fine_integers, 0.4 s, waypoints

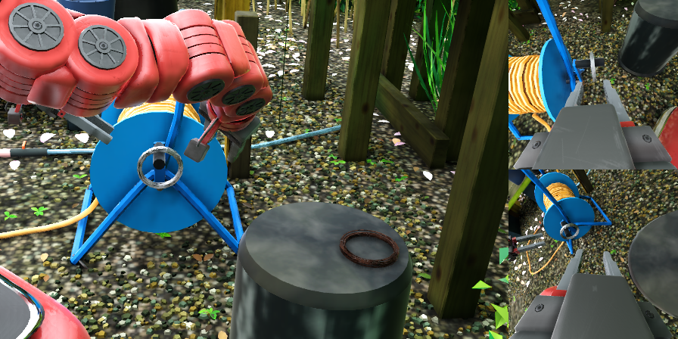R 471 -242 459, 51 49 -71, 14 -86 -49, 38. L 511 75 375, 54 -57 -62, -72 -69 0, 38. Camera -226 -768 857, 75 49 -45, 57 -82 6
47076,-24165,45868,-24978,35,-7519,3799,51116,7516,37520,23518,-10111,11364,3791

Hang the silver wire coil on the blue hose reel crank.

47078,-24165,45862,-24988,33,-7535,3799,50870,7796,37847,23451,-10108,11392,3791
